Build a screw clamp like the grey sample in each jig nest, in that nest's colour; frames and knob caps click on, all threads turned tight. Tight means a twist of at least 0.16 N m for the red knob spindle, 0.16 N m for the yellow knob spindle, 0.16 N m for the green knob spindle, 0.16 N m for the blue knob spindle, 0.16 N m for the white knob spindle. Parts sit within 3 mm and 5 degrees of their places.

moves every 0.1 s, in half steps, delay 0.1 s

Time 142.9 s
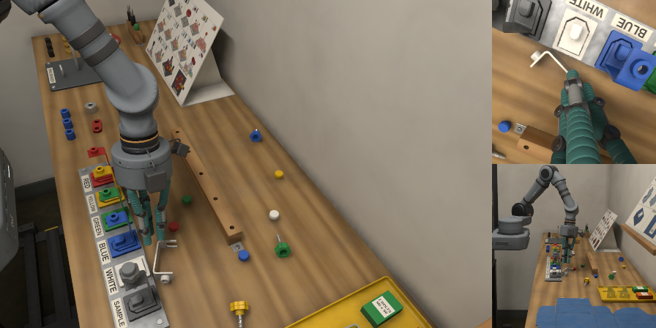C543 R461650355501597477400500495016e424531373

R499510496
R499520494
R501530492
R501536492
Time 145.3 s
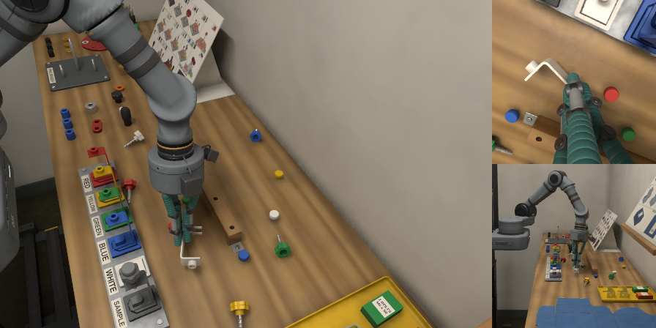C543 R476656358500597477400499495007e437539375

R504512501
hold
hold
hold
R500502500
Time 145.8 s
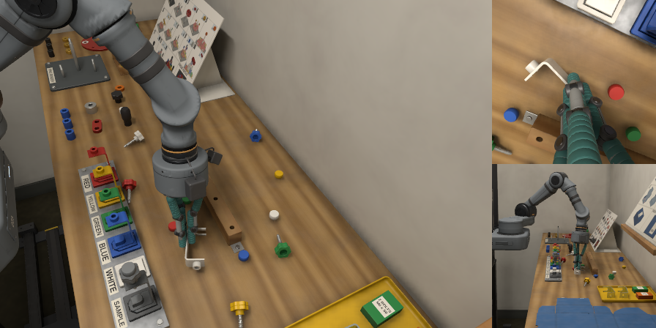C543 R477658358501597478400500495007e438540375

R500508500
R500510500
R500510500
R500508500
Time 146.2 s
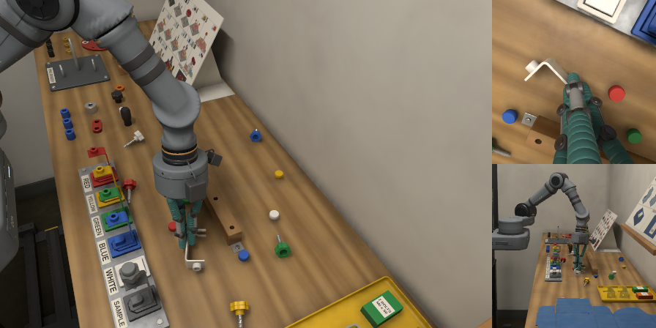C543 R477659358501597478400500495007e439541375

R500506500
R500504500
R500506500
R500506500
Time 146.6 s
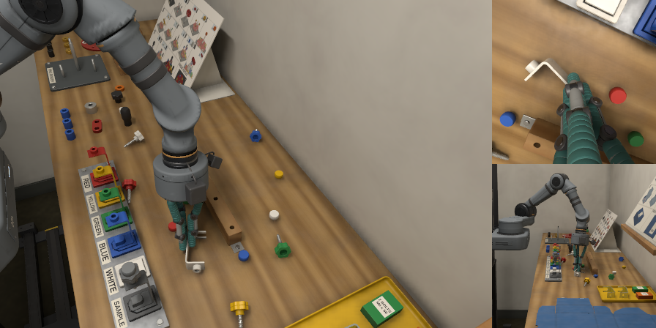C543 R477661358501597478400500495007e439542375

R500498500
hold
hold
hold
